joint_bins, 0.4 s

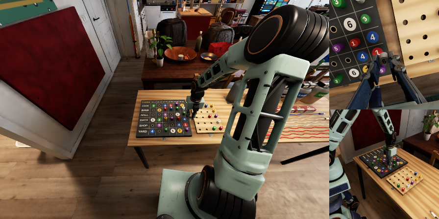R joints 16 34 22 115 -23 35 14, 469 20 910, 0 -1 -100, 15 -99 1, 21. Torso joints 404. Base. Camera -4 145 1536, 64 8 -77, 12 -99 0

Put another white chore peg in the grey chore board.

89 128 132 129 124 129 174 22 128 128 128 128
